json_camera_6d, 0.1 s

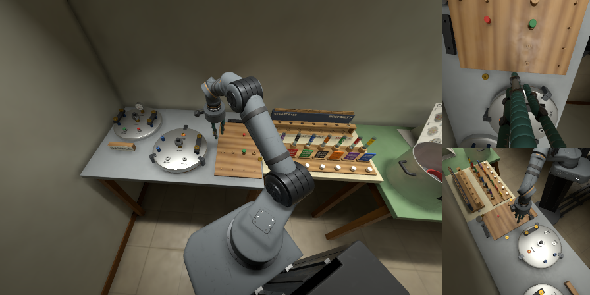R -20 -79 956, 6 54 84, 67 60 -44, 34. Base. Head -28 51. Camera 832, 0 -63 -78
{"arm": {"position": [-0.020, -0.079, 0.956], "rotation": [0.740, -0.587, 0.328, 0.670, 0.599, -0.440], "gripper": 0.034}, "base": [0.000, 0.000, 0.000], "head": [-0.490, 0.893]}

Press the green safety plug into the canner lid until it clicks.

{"arm": {"position": [0.033, -0.061, 0.953], "rotation": [0.847, -0.454, 0.276, 0.529, 0.681, -0.506], "gripper": 0.031}, "base": [0.000, 0.000, 0.000], "head": [-0.489, 0.892]}
